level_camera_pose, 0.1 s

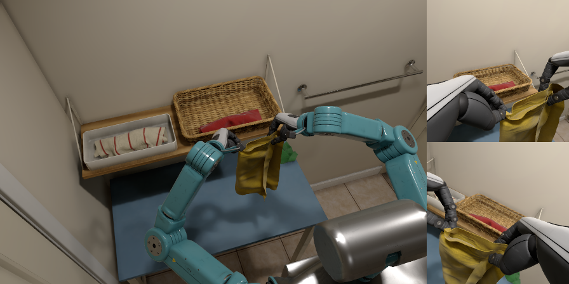R 161 797 620, -33 94 -9, -26 0 96, 0, tips 16 43 122, 23 55 126, 6 53 124. L 53 796 591, 59 79 16, 27 0 -96, 0, tips 16 -47 122, 22 -55 126, 6 -51 124. Base. Camera 1386, -3 79 61, 100 3 0
R540699405467594491474500596000t500500500i500500500m500500500 L513699398559579516527500404000t500500500i500500500m500500500 B500500500

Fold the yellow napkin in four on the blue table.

R540705405467594491473499596000t504532482i496474486m499489494 L513705398559579517527500404000t503471483i497525487m500509495
